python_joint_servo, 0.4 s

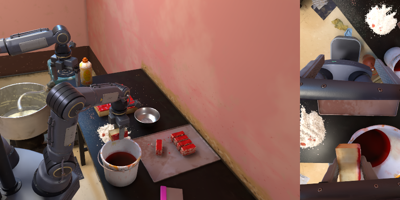R joints 43 -7 27 115 -18 67 29, 313 -340 194, -1 0 -100, -63 -78 0, 43. L joints -52 29 -5 67 -11 99 47, 375 -43 363, 0 0 -100, 0 -100 0, 110. Torso joints 506. Camera -533 -733 1039, 78 24 -57, 34 -94 7
right.servo_j([0.757, -0.118, 0.477, 2.003, -0.311, 1.166, 0.512])
right.gripper.move(0.043)
left.servo_j([-0.903, 0.508, -0.092, 1.169, -0.195, 1.724, 0.812])
left.gripper.move(0.110)
torso.move(0.506)

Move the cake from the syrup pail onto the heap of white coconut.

right.servo_j([0.574, 0.182, 0.632, 1.809, -0.490, 1.246, 0.958])
right.gripper.move(0.042)
